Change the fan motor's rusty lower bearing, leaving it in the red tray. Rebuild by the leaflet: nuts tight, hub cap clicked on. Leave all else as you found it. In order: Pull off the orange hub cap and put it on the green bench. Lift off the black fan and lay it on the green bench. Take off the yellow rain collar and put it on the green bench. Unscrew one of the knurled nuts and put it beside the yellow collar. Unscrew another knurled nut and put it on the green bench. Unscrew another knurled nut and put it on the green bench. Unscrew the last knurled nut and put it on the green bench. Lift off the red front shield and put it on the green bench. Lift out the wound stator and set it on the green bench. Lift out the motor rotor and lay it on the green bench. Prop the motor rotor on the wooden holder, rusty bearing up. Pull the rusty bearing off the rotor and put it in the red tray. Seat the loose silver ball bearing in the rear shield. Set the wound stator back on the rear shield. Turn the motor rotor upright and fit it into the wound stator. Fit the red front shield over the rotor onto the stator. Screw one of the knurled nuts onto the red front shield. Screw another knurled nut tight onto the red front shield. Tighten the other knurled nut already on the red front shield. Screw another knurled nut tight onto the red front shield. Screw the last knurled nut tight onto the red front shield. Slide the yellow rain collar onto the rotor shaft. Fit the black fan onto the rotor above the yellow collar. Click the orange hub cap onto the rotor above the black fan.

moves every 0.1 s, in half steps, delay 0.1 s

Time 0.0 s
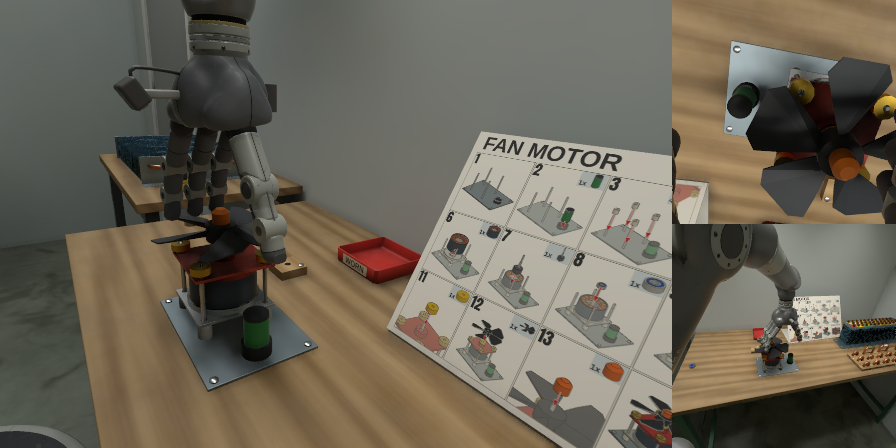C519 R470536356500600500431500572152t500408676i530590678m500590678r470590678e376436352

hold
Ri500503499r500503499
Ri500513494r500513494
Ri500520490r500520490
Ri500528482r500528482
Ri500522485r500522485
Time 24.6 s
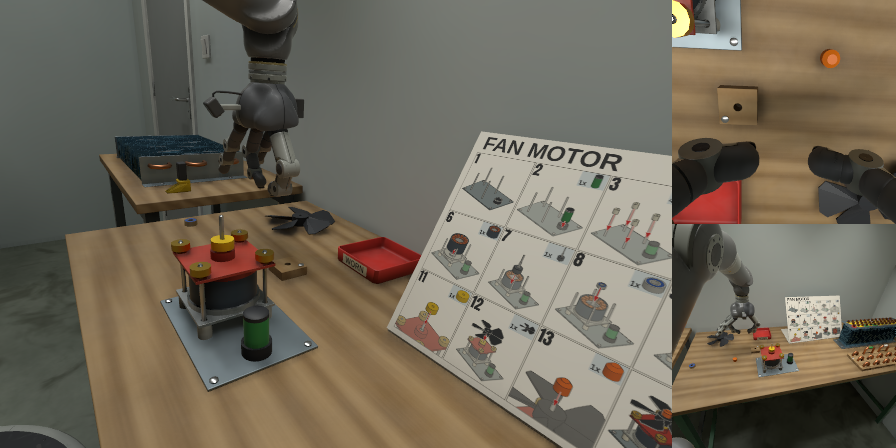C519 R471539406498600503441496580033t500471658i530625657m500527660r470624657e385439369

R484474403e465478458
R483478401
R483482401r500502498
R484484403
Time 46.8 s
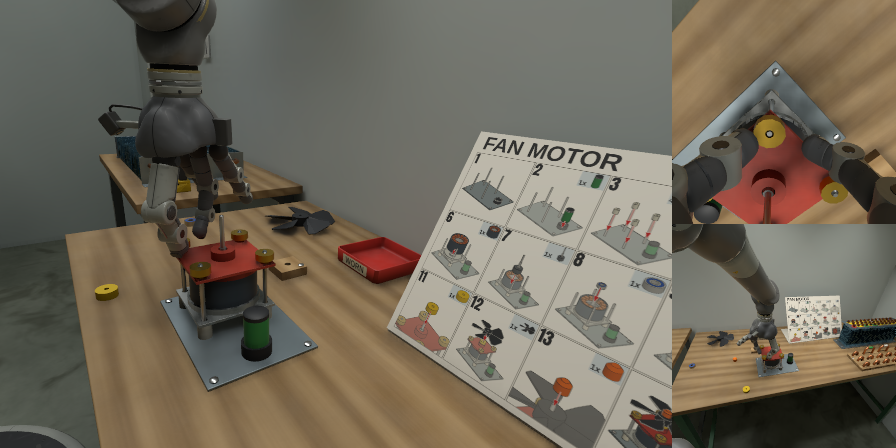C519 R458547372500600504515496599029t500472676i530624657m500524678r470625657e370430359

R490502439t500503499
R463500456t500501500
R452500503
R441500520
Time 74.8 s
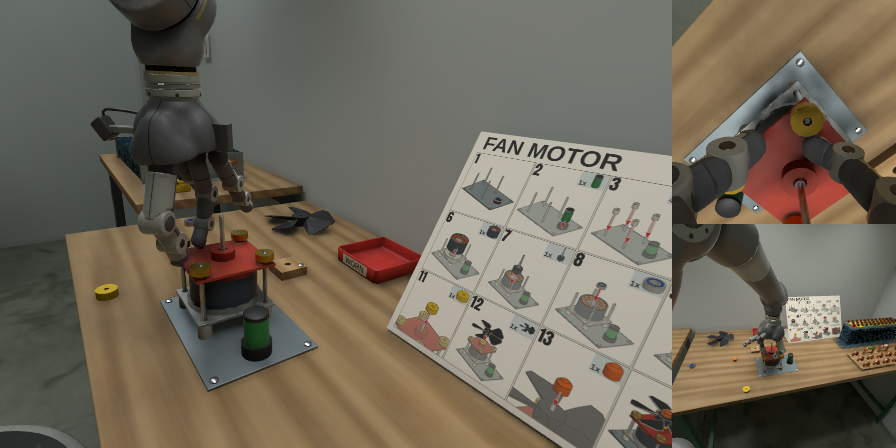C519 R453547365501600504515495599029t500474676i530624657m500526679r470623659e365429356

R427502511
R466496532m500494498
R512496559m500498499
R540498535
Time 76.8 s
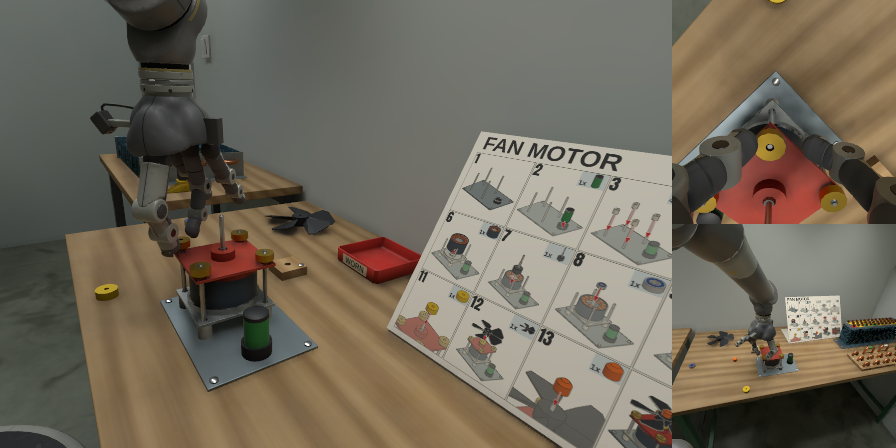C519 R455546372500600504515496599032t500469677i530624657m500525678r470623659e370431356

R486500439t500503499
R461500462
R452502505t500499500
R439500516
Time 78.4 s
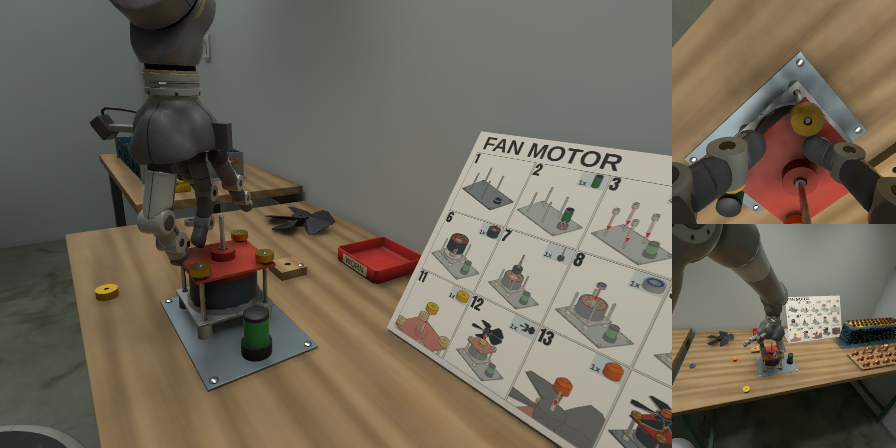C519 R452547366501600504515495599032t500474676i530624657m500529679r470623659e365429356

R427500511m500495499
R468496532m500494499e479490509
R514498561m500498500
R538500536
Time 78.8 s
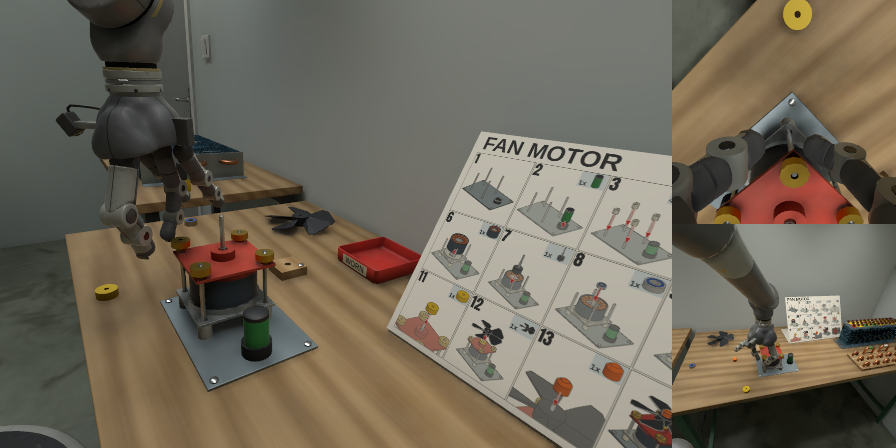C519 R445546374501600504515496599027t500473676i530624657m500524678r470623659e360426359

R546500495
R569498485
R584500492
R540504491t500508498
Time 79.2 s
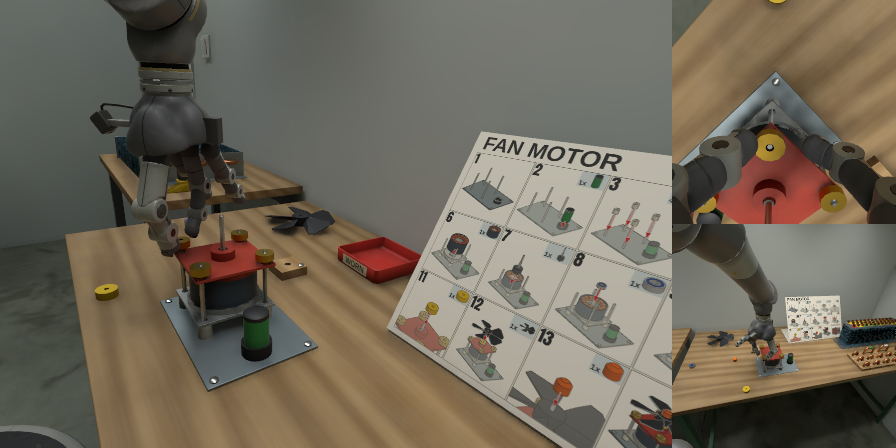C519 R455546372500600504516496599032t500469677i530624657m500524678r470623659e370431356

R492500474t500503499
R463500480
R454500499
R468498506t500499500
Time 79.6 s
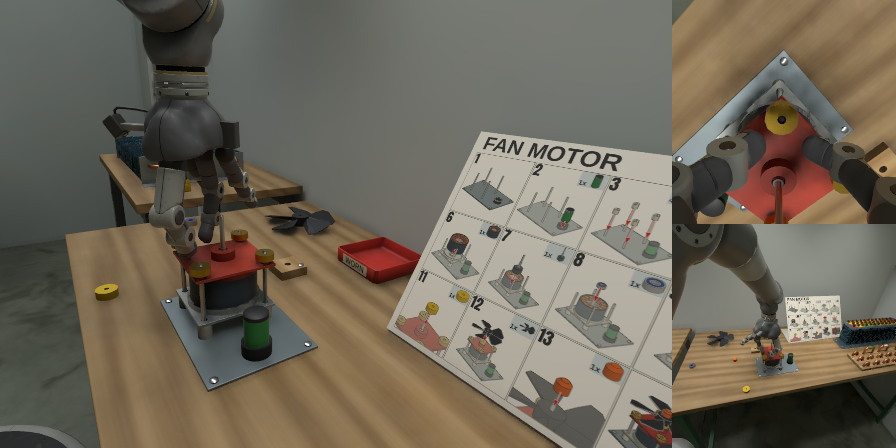C519 R453547370501600504515496599027t500474676i530624657m500524678r470623659e365429356

hold
R502502500
Rt500504500m500496500r500502498
Rt500505500m500495500
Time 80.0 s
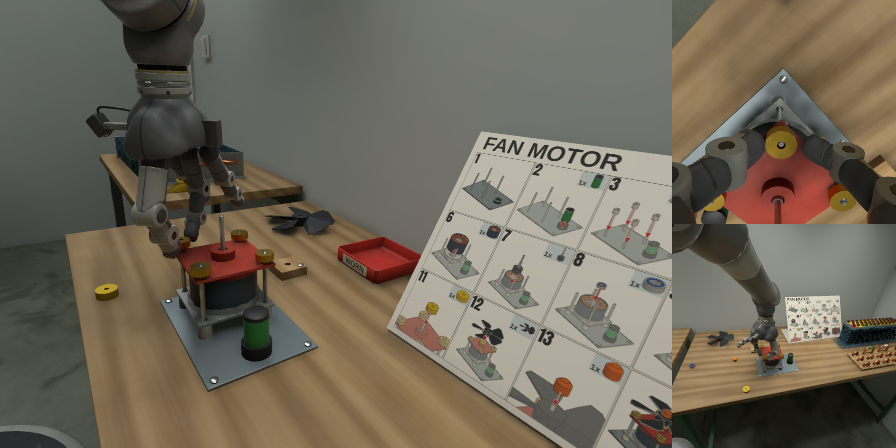C519 R450547370501600504515496599028t500473676i530624657m500524678r470623659e364429356

Rt500502500m500495500
Rt500499500m500495500
Rm500498500
Rt500505498i500499501m500495498r500502498
Rt500510497i500493506m500490496r500498501
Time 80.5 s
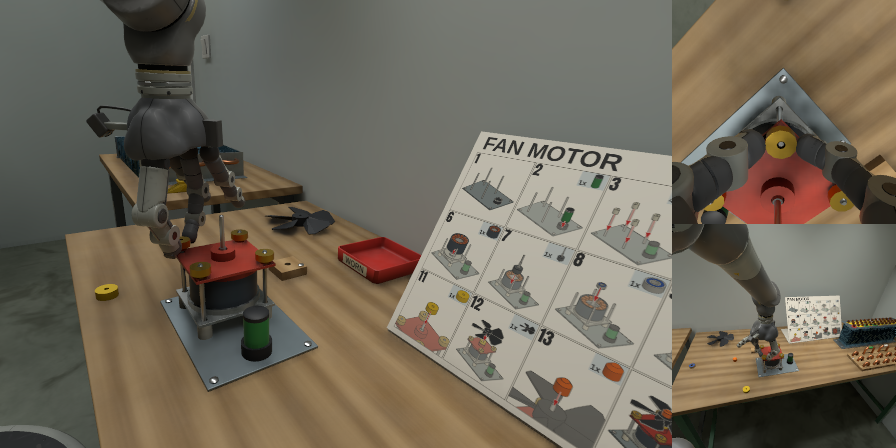C519 R450547370501600504515496599021t500474676i530624657m500519678r470622660e364429356

Rt500513496m500486494r500494505
Ri500492506m500487495r500492506
Ri500492506r500494505
Rt500510497i500492506r500495503
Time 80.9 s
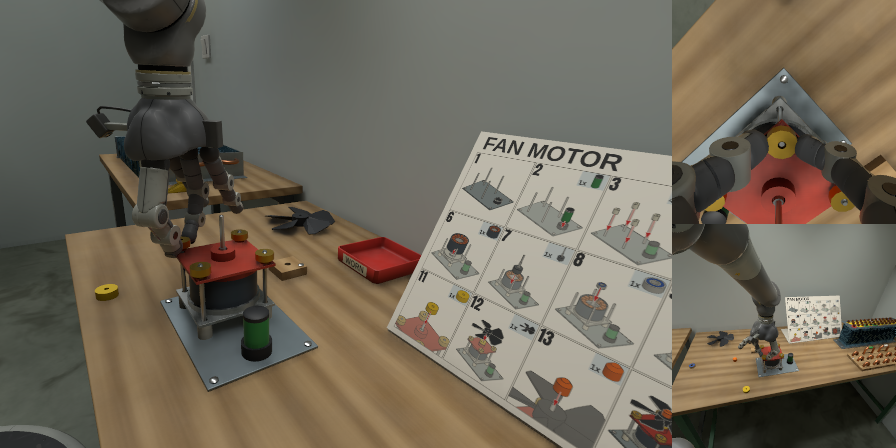C519 R450547370501600504515496599019t500476676i530615664m500518678r470611668e364429356

Ri500492505r500498501
Ri500492505r500498501
R498498500500496500500i500492505r500494503
R498498500500476500500i500492505r500494504
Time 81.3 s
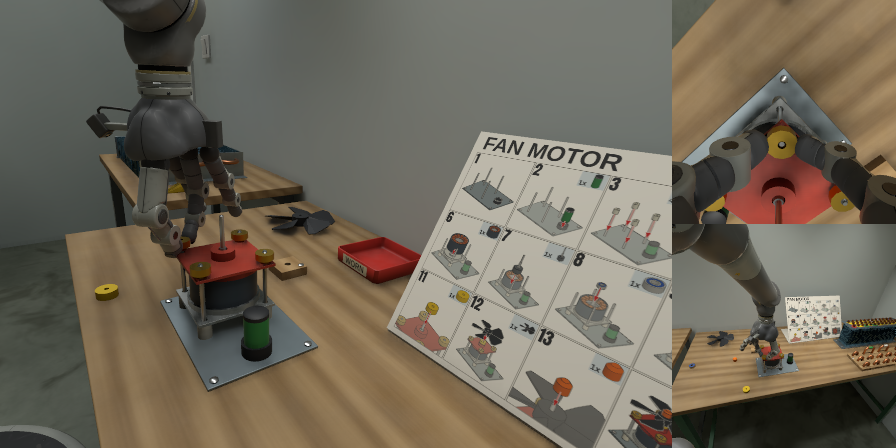C519 R450547370501600504514496599019t500476676i530606671m500518678r470607670e364429356

R500494500500460500500i500492505r500494504
R500478500500466500500i500494503r500495503
R494464498500484500500r500499501
R476474496500498500500m500491497r500501499
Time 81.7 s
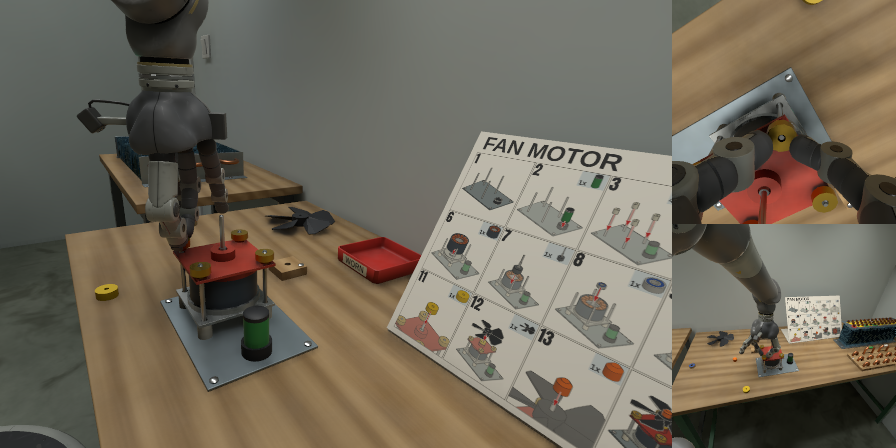C519 R449542370500600504491496600000t500484673i530598675m500507674r470602674e363428356

R457500491500508500500t500504499i500498500m500495499
R447534487500516502500t500495503i500506497m500508505r500509494
R465532492t500499503i500528482m500504505r500522483
R492512497500504500500m500502503
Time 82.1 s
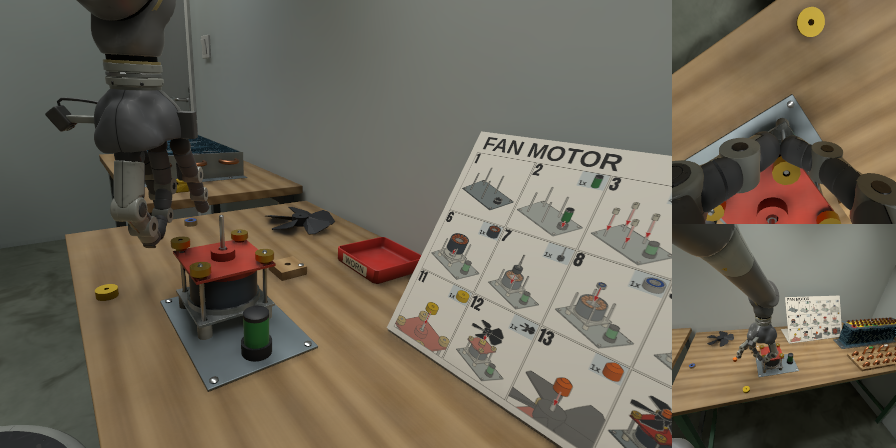C519 R441546368500600504499496600005t500483675i530605671m500511677r470611668e357425358

Rt500503501m500497501r500514489
R498500500t500505500m500496500
Rt500505500m500497500
Rt500505500
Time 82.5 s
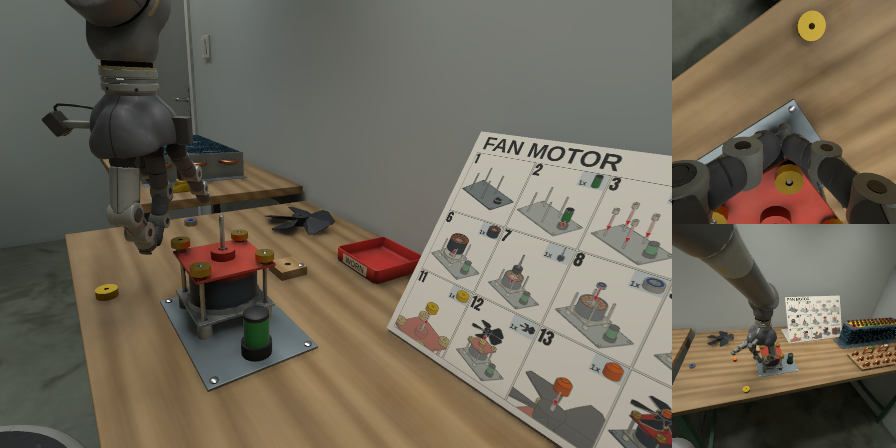C519 R441546368500600504499496600000t500486676i530624657m500508678r470625657e357425358

R500492500t500496500m500508500
R500472500t500486500m500516500
R506458502500508500500t500496500m500505500
R526462506500530500500t500491500m500509500
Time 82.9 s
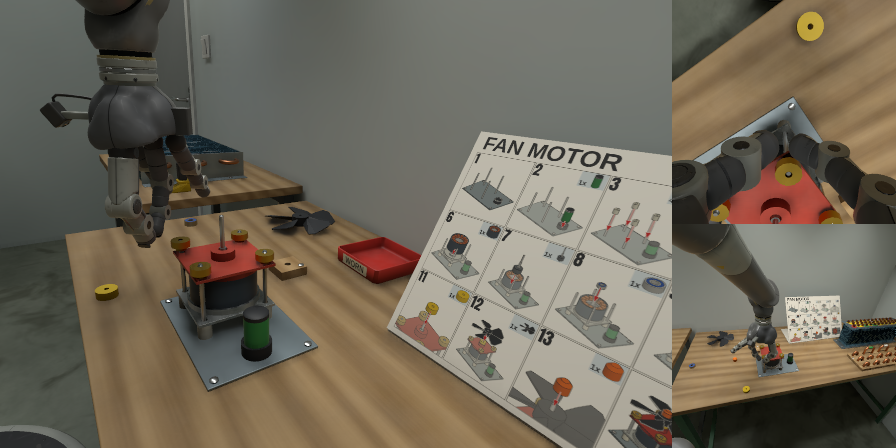C519 R442540368501600504505496600015t500480676i530624657m500518679r470625657e355424359

R543474509500546500500t500493500m500507500
R543492509500544500500
R531504508500532500500m500504500
R516506503
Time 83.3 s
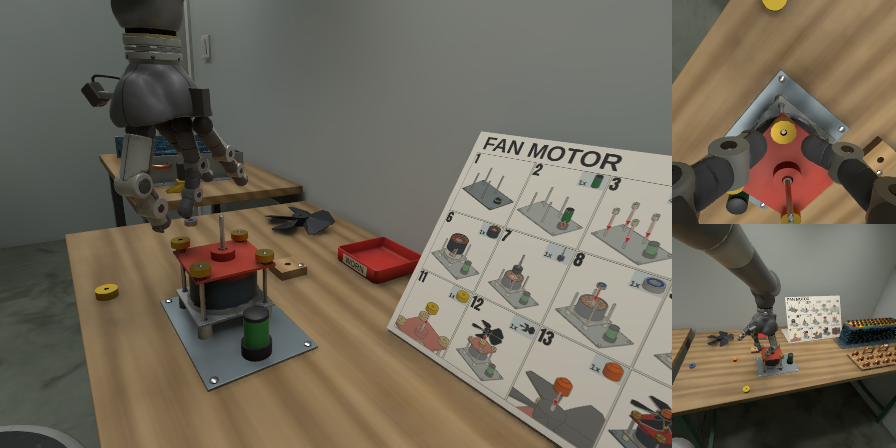C519 R449538370501600504532496595028t500473676i530624657m500525678r470625657e360426359

hold
hold
hold
R500518500500500500500
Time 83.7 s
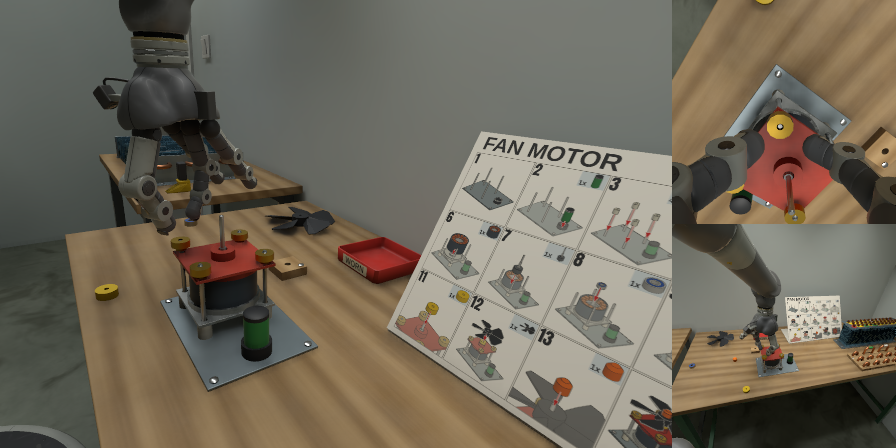C519 R450539370501600504533496594029t500473676i530624657m500525678r470625657e361426359

R500536500
R500542500
R500536500
R498522502
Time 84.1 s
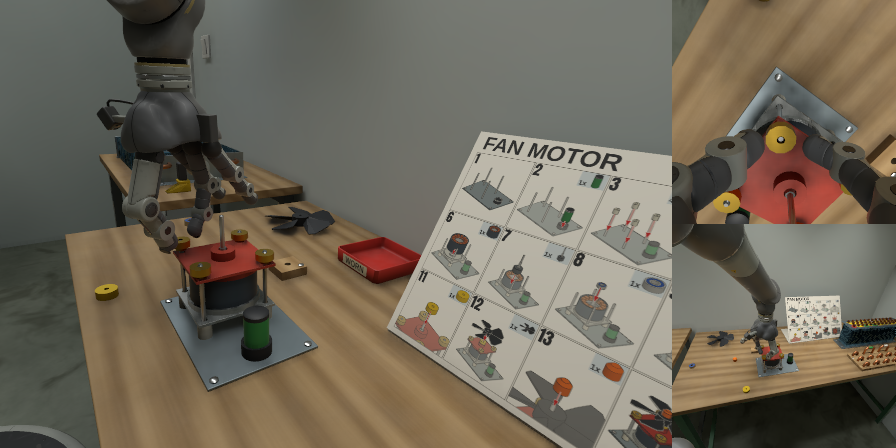C519 R450547370501600504533496594029t500473676i530624657m500525678r470625657e364428358

Rt500505500m500495500
Rt500506500m500494500
hold
Rt500500499m500494499
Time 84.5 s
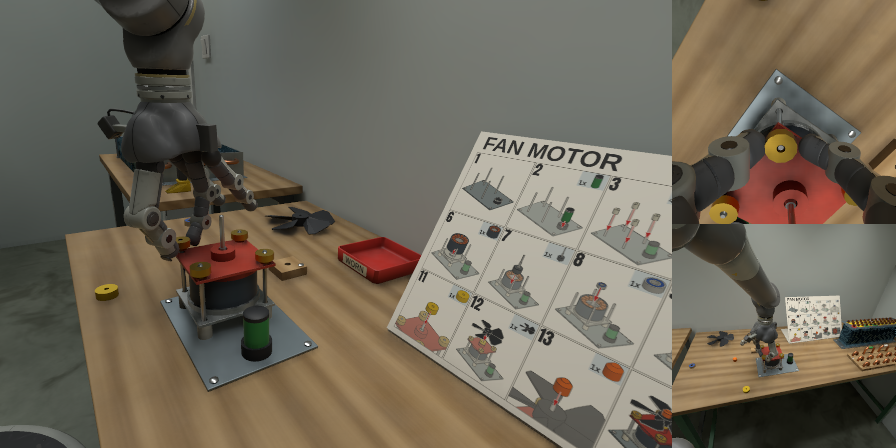C519 R450548370501600504533496594021t500475677i530624657m500520678r470625657e364428358

Rm500494500
Rt500509497i500499501m500490496r500499501
Rt500525491i500494505m500471486r500496504
Rt500537482i500493506m500455471r500493506
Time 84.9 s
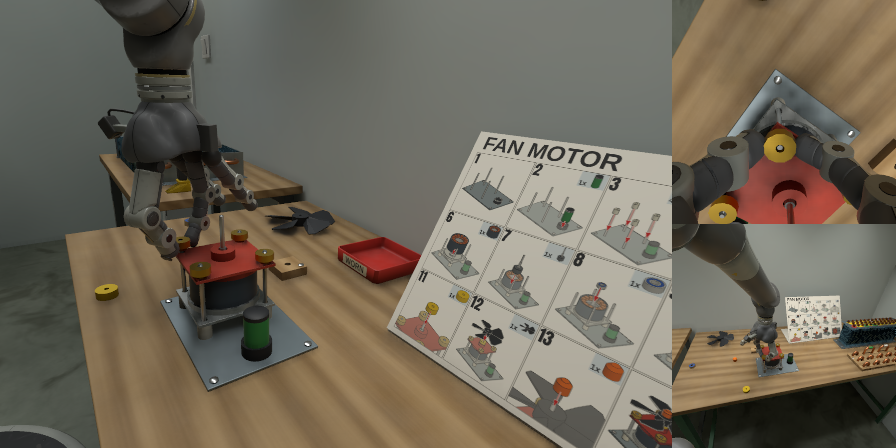C519 R450548370501600504533496594018t500476676i530623658m500517678r470624658e364428358

R500498500500498500500t500540479i500492506m500450465r500491507
R500498500500480500500i500492506r500490507
R500498502500460500500i500492506r500493505
R500498502500450500500i500492505m500449465
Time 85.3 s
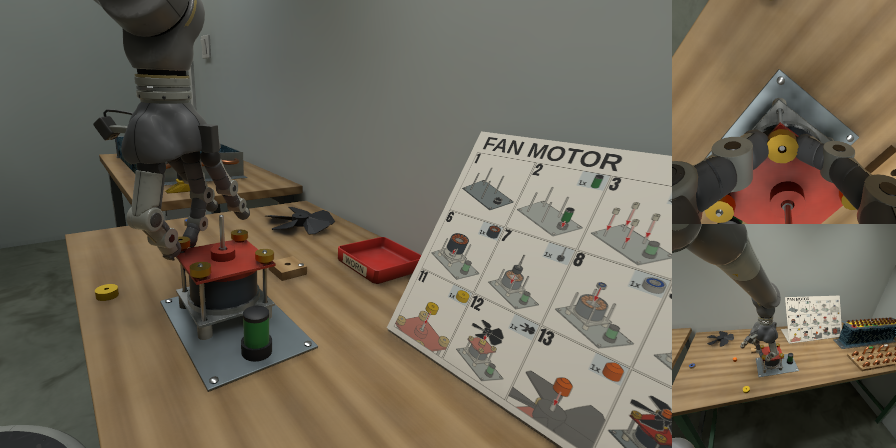C519 R450548370501600504515496599016t500477676i530612667m500517678r470607671e365429357

R500498502500450500500t500538480i500492505r500501499
R498498502500468500500i500492505
Rt500530486i500495503m500458476r500502499
Rt500510496i500501499m500485494r500502499
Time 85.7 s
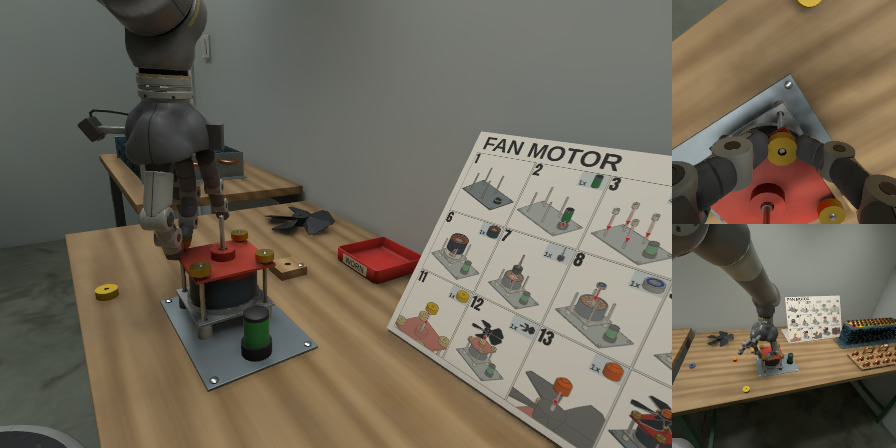C519 R449548370499600504497496600017t500477676i530604672m500517678r470604673e365429356

Rt500499500i500505497m500501500
Rt500498500i500505497m500503500
Rt500497500m500504500
Rt500497500m500504500
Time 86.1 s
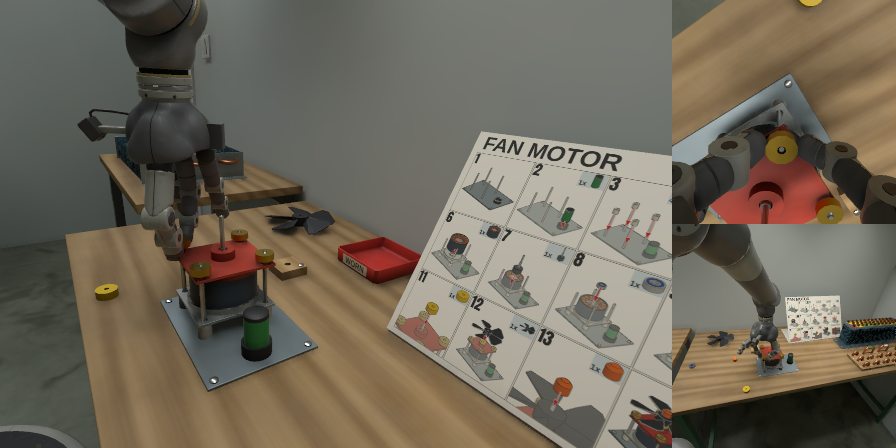C519 R449548370499600504496496600023t500474676i530609669m500520678r470606672e365429356

Ri500502499m500504500r500501499
Rt500498499
R504500500500502498500m500501500
R522498497500520498500
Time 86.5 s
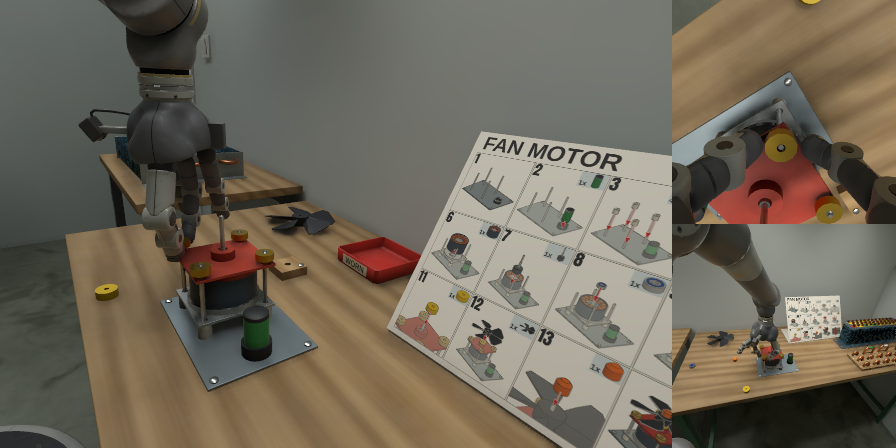C519 R450547370500600504499496600030t500470676i530611668m500524678r470602674e365429356

R538496492500536500500r500505497e523514490
R526500474500526500500t500501500i500503497m500501500r500509494
R504502462500510500500t500502500i500508494r500509494
R477500485i500511492r500514490
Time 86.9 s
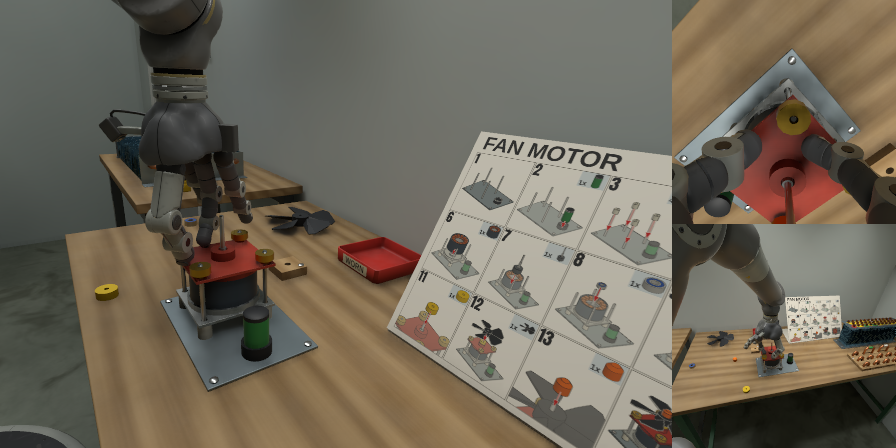C519 R454547365501600504515496599029t500472675i530615664m500524678r470608671e368431354

R457500513i500509493r500511492
R439500516i500506495r500508494
R427500511r500505495
R466494532m500494498r500506495
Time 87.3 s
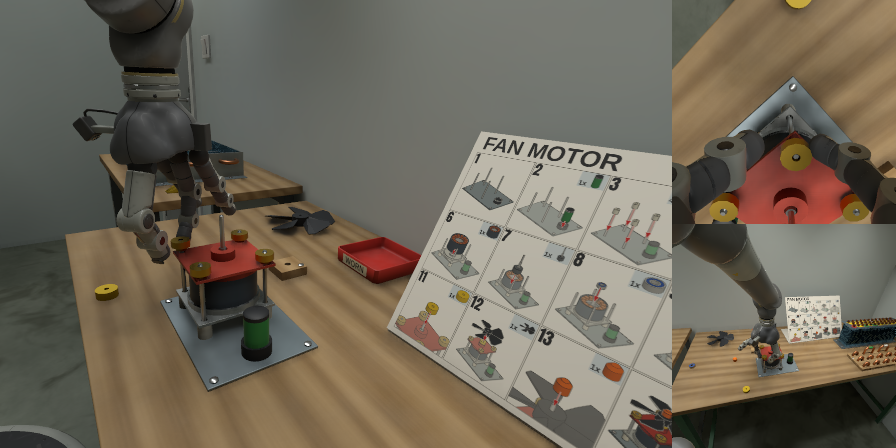C519 R443547368501600504515496599031t500473675i530623659m500526679r470617664e359426357

R512494559m500498499r500507494
R540498535i500501499r500506495
R548500495
R567498486t500503500i500501499
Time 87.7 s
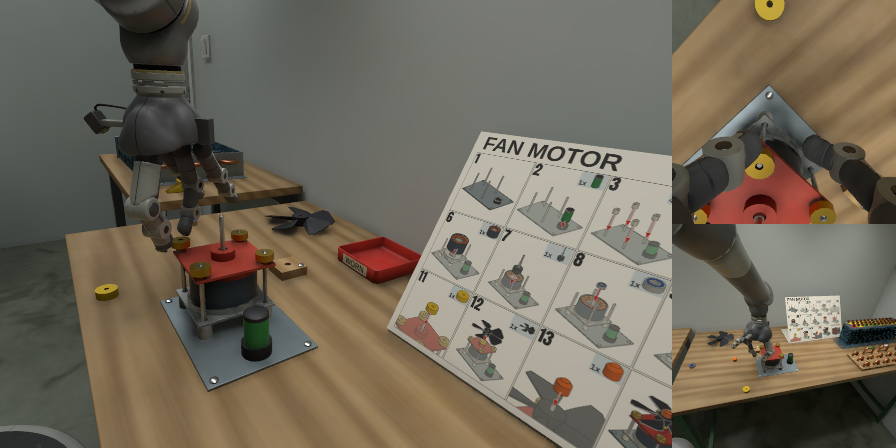C519 R447546373500600504516496599033t500468677i530624658m500524678r470623659e364428358

R582500491r500502498
R534506470t500508499
R486504441t500504499
R459502463t500501500r500503497
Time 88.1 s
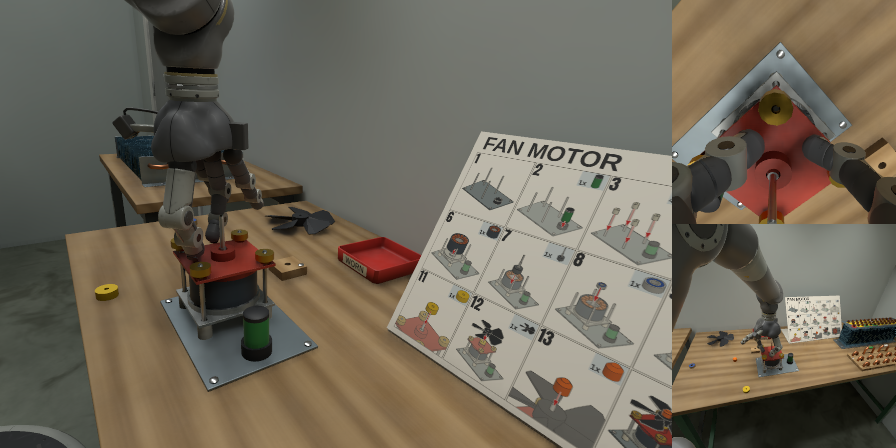C519 R456547366500600504515496599027t500474676i530624657m500524678r470622659e369431354

R452502505
R439500516t500499500
R427502511
R468496532m500494499
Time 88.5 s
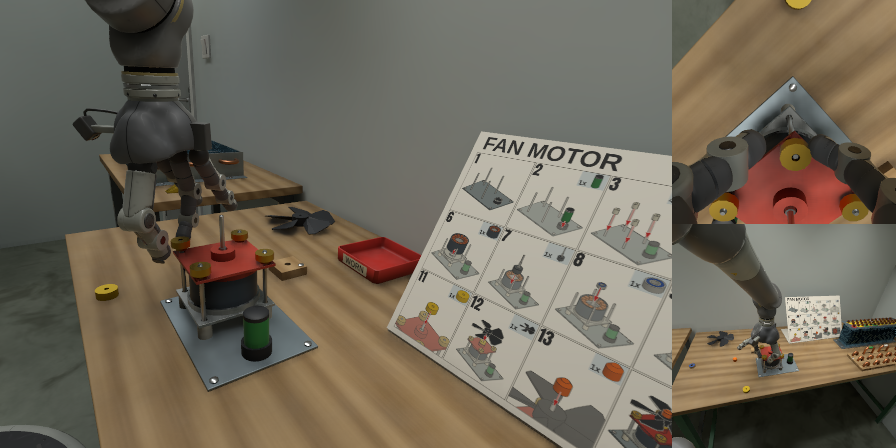C519 R443547367501600504515496599029t500474676i530624657m500526678r470622659e359426358

R514496559m500498500
R539496538
R548498495e539520479
R569498485
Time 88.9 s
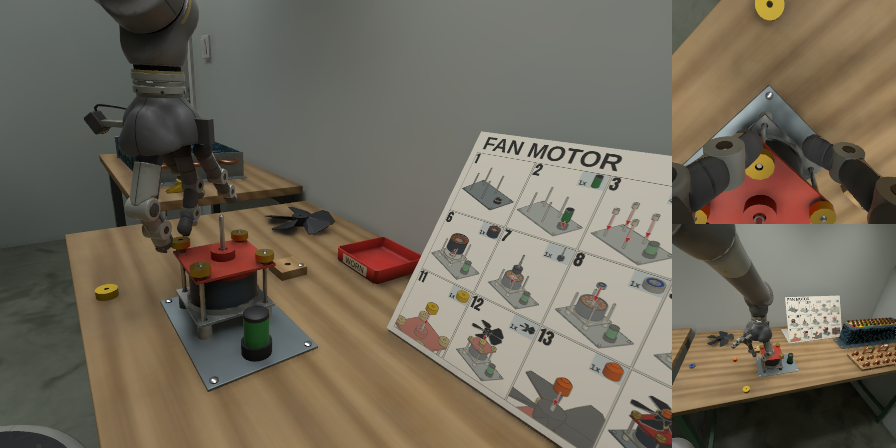C519 R450546372501600504516496599034t500467677i530624657m500524678r470622659e364428358

R583500488t500506499
R534506472t500508498
R484502441t500503499
R459502461t500501500
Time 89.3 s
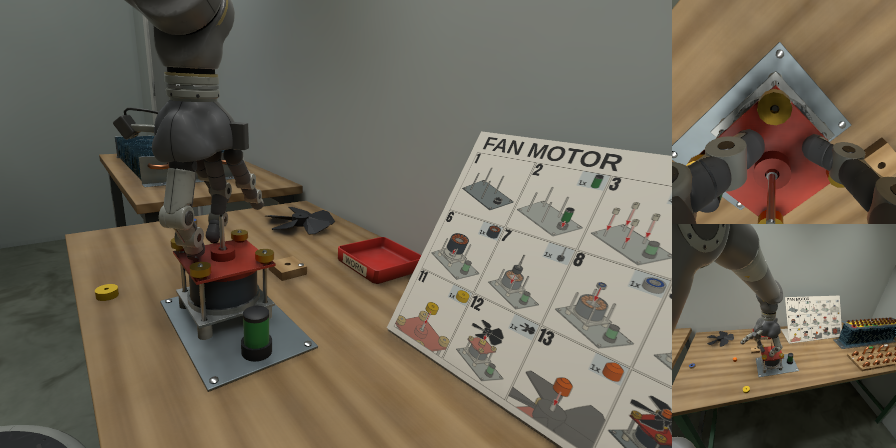C519 R455547366500600504515496599027t500474675i530624657m500524678r470622659e369431354

R452502503
R439500518
R425500513
R466496532m500494499
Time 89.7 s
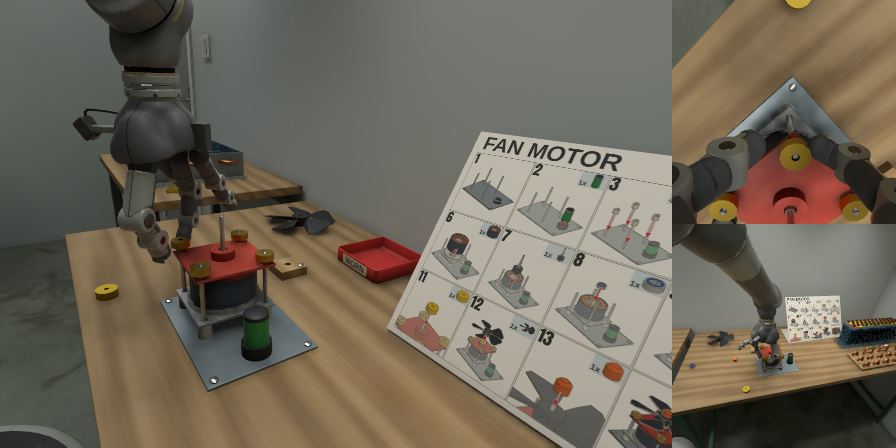C519 R442547368501600504515496599028t500474676i530624657m500525678r470622659e359426358

R514496559m500498500
R541498537
R548498495
R569498483
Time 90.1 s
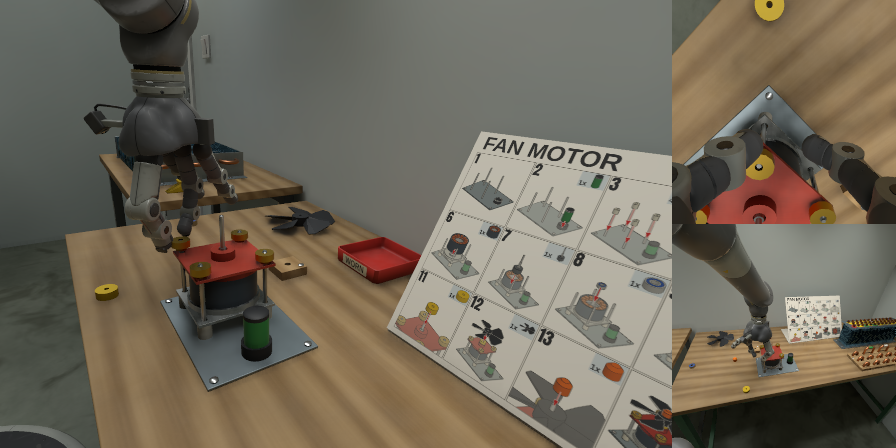C519 R449546372500600503516496599033t500468677i530624657m500524678r470622659e364428358

R584500490
R534506472t500507498
R486502441t500503499e484498475
R459500463t500501500
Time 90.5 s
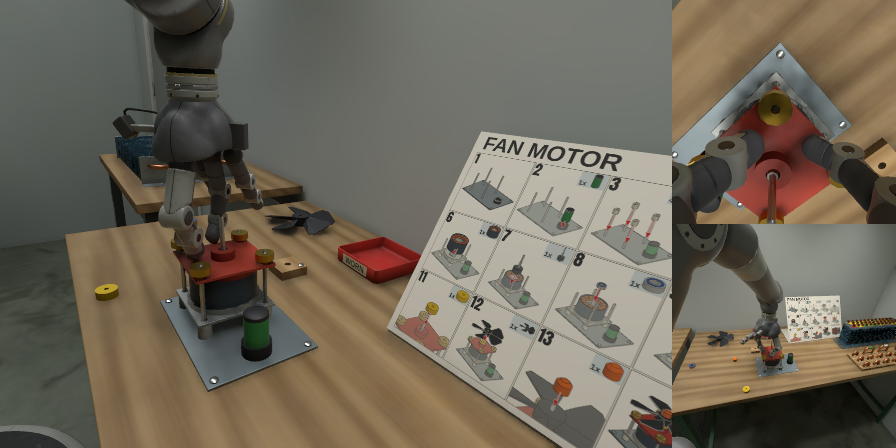C519 R454547365501600504515496599027t500474676i530624657m500524678r470622659e369431354

R452502503
R439500518
R427502511
R468496530m500495498
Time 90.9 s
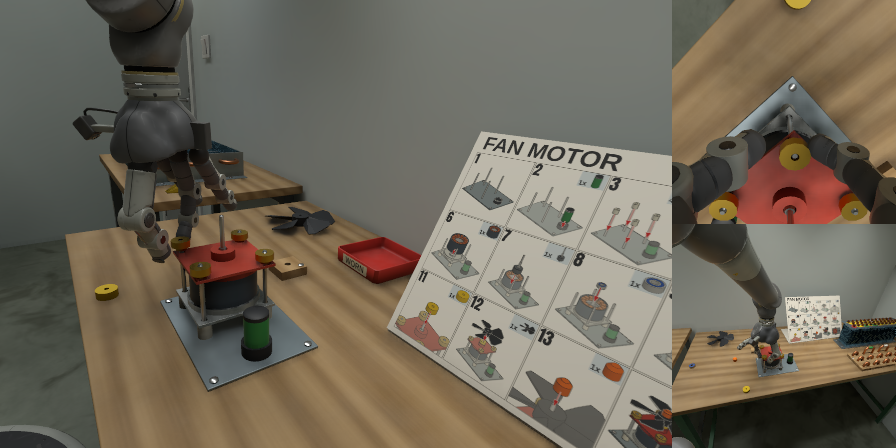C519 R443547367501600504515496599029t500474676i530624657m500526679r470622659e359426357

R514496561
R539498538
R546498495m500501500
R569498485
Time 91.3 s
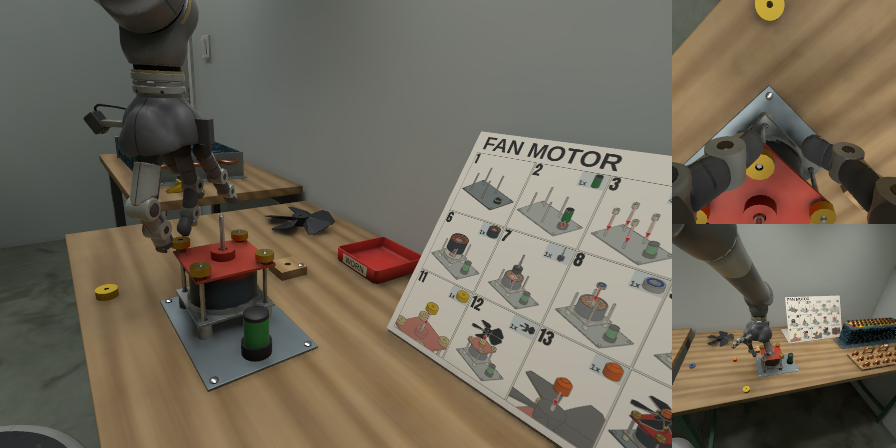C519 R449546372500600504516496599033t500467677i530624657m500524678r470622659e364428357

R584500490t500505498
R534506472t500507498
R484502441t500503499
R459500461t500501500
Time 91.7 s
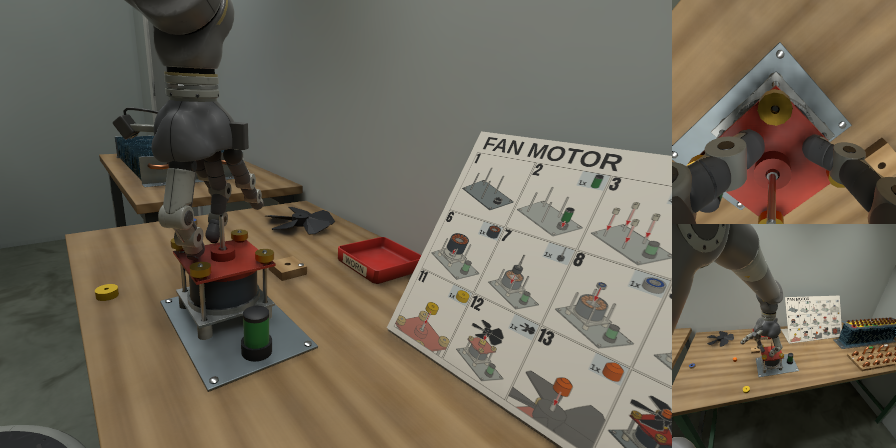C519 R455547366500600504515496599028t500474676i530624657m500525678r470622659e369431354

R452502503
R439500518
R424502507m500495499
R454498497m500494499
